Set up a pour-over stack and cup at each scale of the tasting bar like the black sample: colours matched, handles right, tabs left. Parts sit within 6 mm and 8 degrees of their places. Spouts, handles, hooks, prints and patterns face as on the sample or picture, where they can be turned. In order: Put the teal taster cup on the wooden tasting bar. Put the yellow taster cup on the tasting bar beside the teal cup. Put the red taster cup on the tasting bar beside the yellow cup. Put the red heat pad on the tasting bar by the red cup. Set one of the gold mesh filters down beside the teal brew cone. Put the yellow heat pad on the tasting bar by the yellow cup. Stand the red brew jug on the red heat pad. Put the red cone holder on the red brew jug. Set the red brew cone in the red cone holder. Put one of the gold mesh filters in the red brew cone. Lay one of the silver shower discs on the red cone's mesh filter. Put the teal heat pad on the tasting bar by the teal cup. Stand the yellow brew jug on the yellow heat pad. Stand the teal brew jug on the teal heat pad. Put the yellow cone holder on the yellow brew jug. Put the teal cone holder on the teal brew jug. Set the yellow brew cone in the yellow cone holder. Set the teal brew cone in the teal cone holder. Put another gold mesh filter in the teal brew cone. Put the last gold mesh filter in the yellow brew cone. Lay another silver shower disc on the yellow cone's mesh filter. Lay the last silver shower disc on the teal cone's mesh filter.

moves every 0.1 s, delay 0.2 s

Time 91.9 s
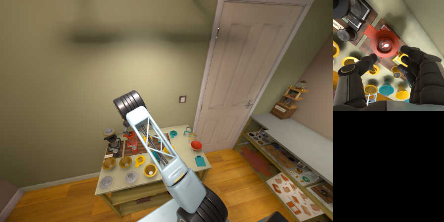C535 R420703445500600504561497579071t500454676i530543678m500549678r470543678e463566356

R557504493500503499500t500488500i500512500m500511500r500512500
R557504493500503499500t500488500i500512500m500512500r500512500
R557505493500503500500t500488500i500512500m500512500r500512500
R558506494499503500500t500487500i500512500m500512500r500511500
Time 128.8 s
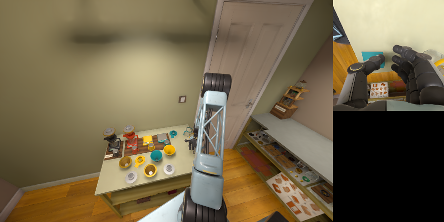C535 R570731409500600500495500600017t500478676i530520678m500519678r470520679e559554369

R519514495500498500500
R509507498
hold
hold
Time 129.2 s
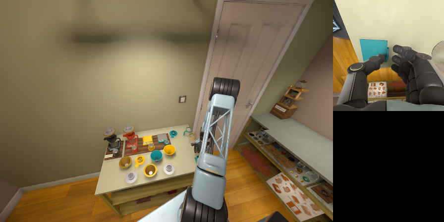C535 R579737407499600500492500600017t500478676i530520678m500519678r470520679e567559370

hold
R501507499
R501515498
R501519498
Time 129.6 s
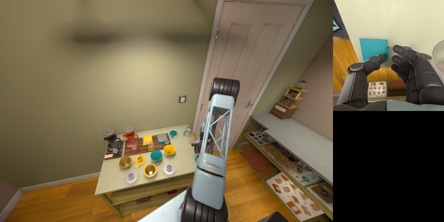C535 R579738407500600500492500600017t500478676i530520678m500519678r470520679e568559370

R500516499
R499509499
hold
hold
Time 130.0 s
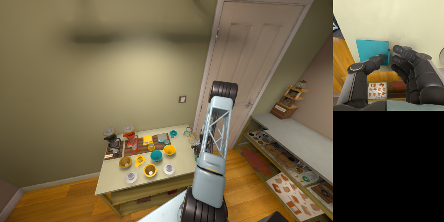C535 R579744406500600500492500600017t500478676i530520678m500519678r470520679e569564373

hold
R500501500
R500504500
R500506500
R500505500
R500503500
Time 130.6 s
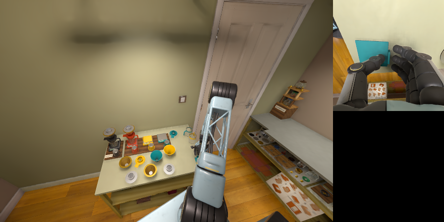C535 R579745406500600500492500600017t500478676i530520678m500519678r470520679e569565374

R500500500
Rt500499501
hold
hold
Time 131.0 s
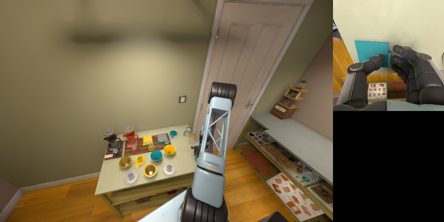C535 R579746406500600499492501600017t500479675i530520678m500519678r470520679e569565374

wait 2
Rt500499500m500483493
Rt500513498
Rt500526490m500483493
Rt500525490m500484492
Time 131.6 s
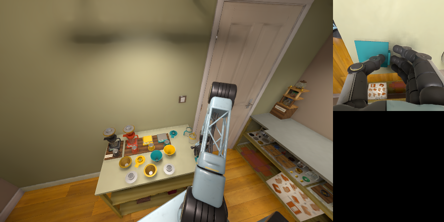C535 R579745406500600500492500600009t500479676i530520678m500511675r470520679e569565374

Rm500484492
hold
Rt500516492
hold
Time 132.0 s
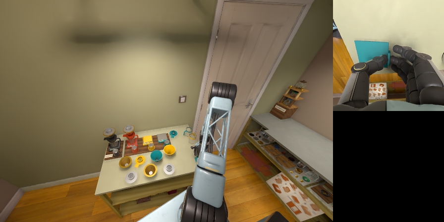C535 R579746406500600499492500600000t500488674i530520678m500511675r470520679e569565374

hold
R498487502501495500500
R494474504501490500500
R484464508500486500500
R473463513499483500500
R464466520500481500500
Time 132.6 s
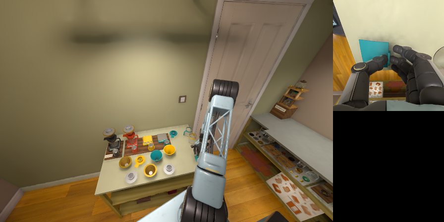C535 R576737408500600500481500598000t500488674i530520678m500511675r470520679e567559370

R460472522500481500500
R457478523500481500500
R455482525499481500500
R454486525499481500500
